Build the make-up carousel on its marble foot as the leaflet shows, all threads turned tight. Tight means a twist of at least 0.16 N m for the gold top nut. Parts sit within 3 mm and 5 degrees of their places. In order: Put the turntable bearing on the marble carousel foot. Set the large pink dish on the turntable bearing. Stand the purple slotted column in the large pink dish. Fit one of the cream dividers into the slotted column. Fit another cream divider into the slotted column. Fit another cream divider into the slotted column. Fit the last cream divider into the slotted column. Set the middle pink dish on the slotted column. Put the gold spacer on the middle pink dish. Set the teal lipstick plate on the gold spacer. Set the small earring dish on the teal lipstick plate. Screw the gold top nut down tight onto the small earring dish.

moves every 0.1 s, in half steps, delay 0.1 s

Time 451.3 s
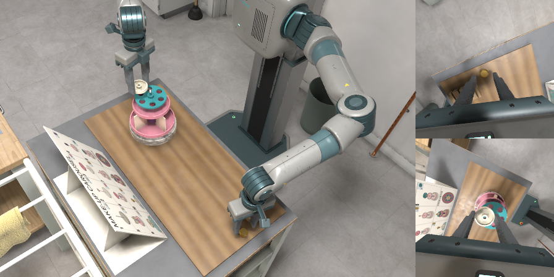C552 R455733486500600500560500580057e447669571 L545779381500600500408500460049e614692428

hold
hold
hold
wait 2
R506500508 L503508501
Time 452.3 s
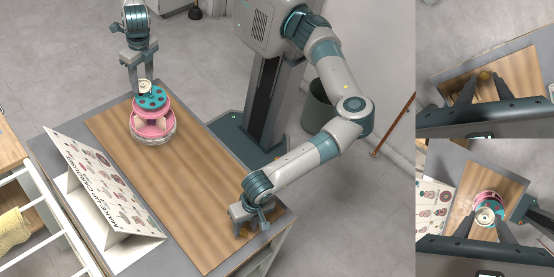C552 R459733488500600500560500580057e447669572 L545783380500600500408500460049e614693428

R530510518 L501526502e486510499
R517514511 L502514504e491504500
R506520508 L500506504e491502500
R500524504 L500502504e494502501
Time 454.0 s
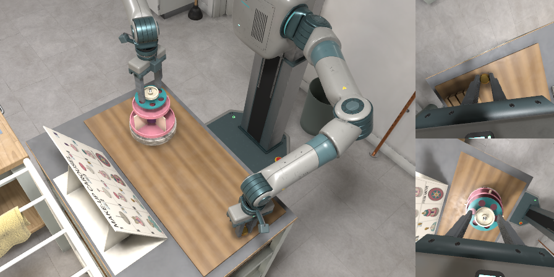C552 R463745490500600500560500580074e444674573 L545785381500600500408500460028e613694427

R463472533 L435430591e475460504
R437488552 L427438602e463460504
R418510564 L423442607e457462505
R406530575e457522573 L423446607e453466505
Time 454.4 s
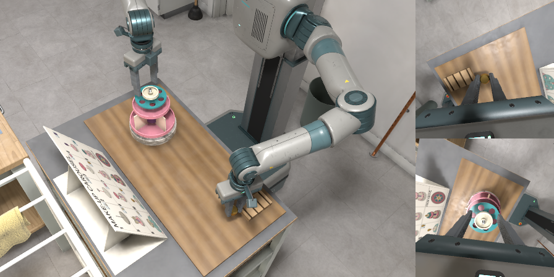C552 R458741494500600500560500580074e442672578 L534774395500600500408500460028e611687428

R401542578500500500486e456528575 L423448607e446466509
R400548580e459534576 L425448606
R400550580e462538574 L425448606
R400552580e467538574 L423446607
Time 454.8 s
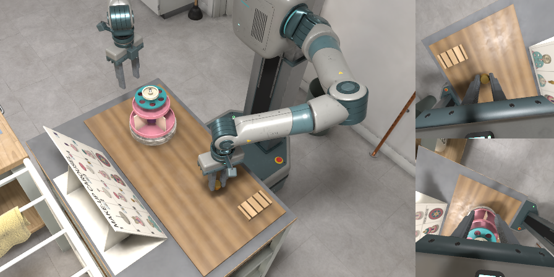C552 R441747507500600500560500580060e434676592 L521765413500600500408500460028e603680429

R402552579 L424448608
R407550577 L424448608
R417544569 L425448606
R436534554 L425448606e415464527
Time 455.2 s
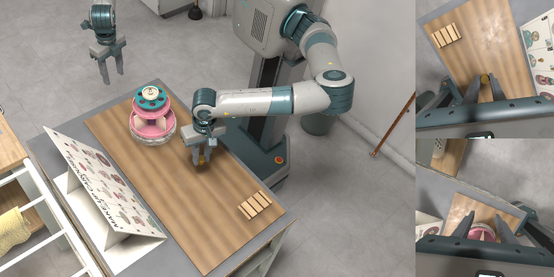C552 R424756520500600500560500580060e429683605 L508756431500600500408500460028e592674432

R456522537 L423448607e411460534
R477512521 L425448606e410460539
L425448606e409464542
L425448606e409466546
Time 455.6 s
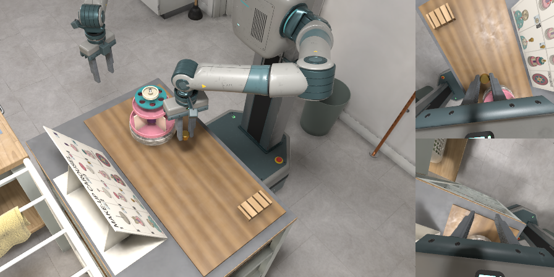C552 R415762527500600500560500580060e427686612 L494748449500600500408500460028e578667437

L425448606e409468551
L425448606e409470555
L427448605e410472561
L430452598e415476561
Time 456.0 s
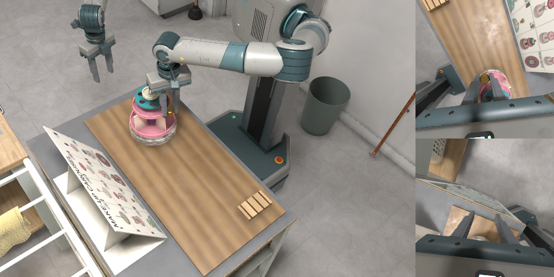C552 R415762528500600500560500580060e427686612 L481739467500600500408500460028e563660446

L437456590e423480559
L451466569
L469476548
L485486524
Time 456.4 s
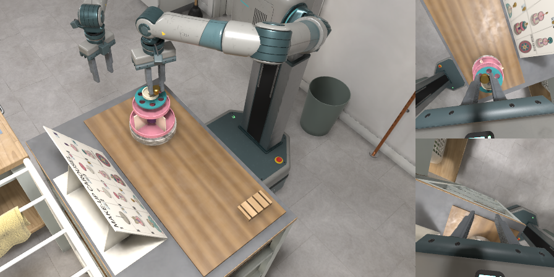C552 R414762528500600500560500580060e427686612 L469732483500600500408500460028e550656456

hold
L501496502
L503498501
hold
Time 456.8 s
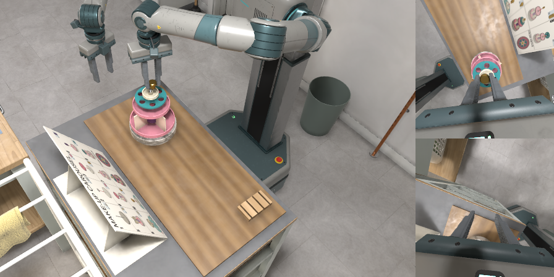C552 R414762528500600500560500580060e427686612 L467730486500600500408500460028e547655458

hold
hold
L504500500
R504498498 L506500499
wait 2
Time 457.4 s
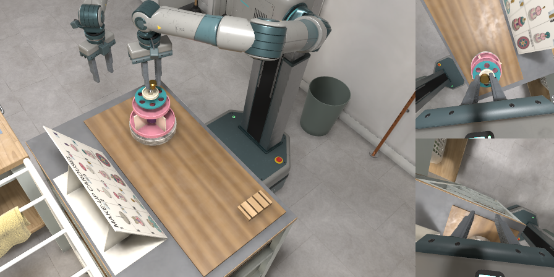C552 R414762528500600500560500580060e427686612 L467730486500600500408500460028e548655458

L504498498
hold
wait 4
L498500508
L491502516
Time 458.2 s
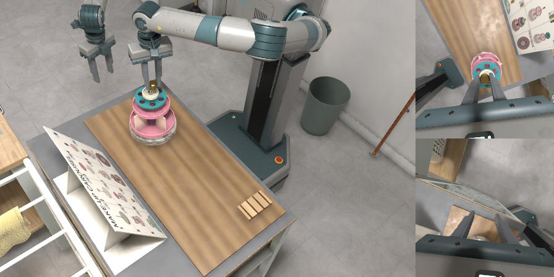C552 R415762527500600500560500580060e427686612 L467731485500600500408500460028e548655458

L485506524
L485510524
L491516516
L498520508
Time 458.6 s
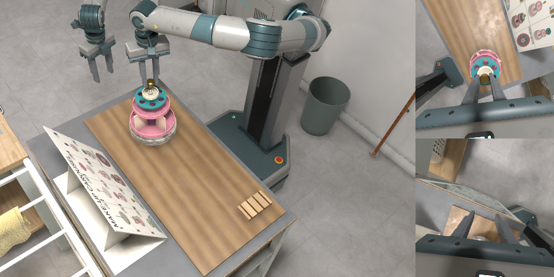C552 R414762527500600500560500580060e427686612 L464732489500600500408500460028e545656460

L503524501
L504524500
L502518499
L503508501
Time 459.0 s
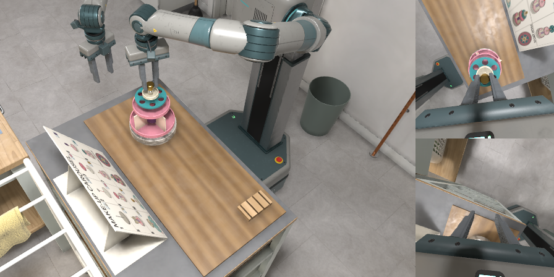C552 R415762527500600500560500580060e427686612 L464736489500600500408500460028e544658459

hold
hold
L503500501500524500500
L503500501498550501500e495512498
L503500501500586500500
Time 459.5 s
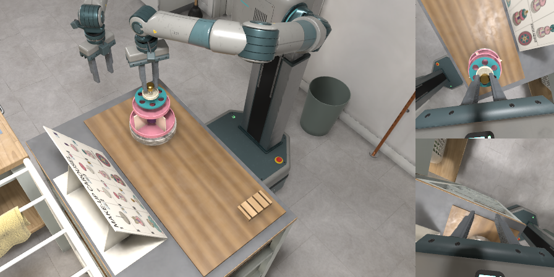C552 R415762527500600500560500580060e427686612 L464737489500600500407500462028e543659459

L503500501500610500500
L503500501500626500500e492536486
L503500501500632500500
L503500501498632501500
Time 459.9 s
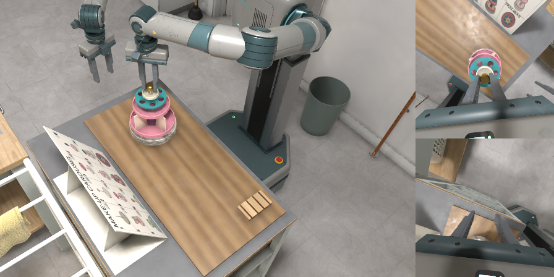C552 R415762527500600500560500580060e427686612 L464737489500600500402500519028e543663457

L503500501500632500500e493534490
L503500501500632500500
L504500500500634500500
L504500500500634500500e494530492
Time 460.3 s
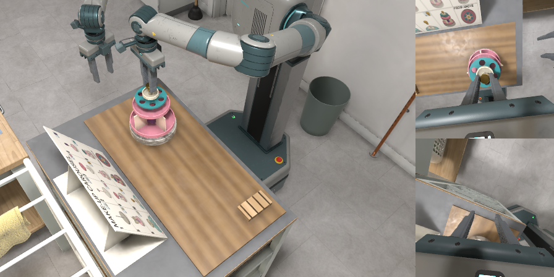C552 R415762527500600500560500580060e427686612 L464737489500600500445500583028e542668455

L504500500500634500500
L504500500500632500500
L504500500500632500500e493528495
L504500500500632500500
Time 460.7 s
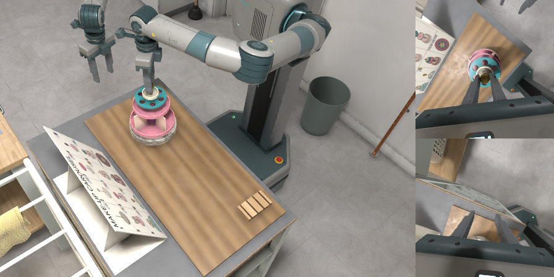C552 R414762527500600500560500580060e427686612 L464737489500600500521500598028e541672454

L504500500500632500500
L504500500500632500500e492526498
L504500500500632500500
L504500500500632500500e495520498
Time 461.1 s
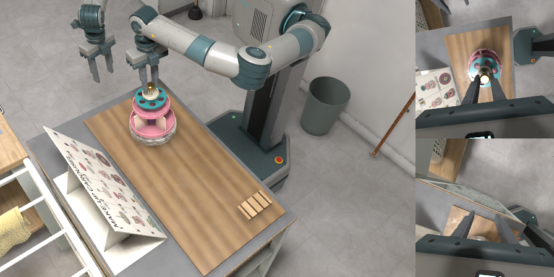C552 R414762527500600500560500580060e427686612 L464737489500600500584500554028e541677453

L504500498500632500500
L504500498500632500500
L504500498500632500500e493522499
L504500498500632500500
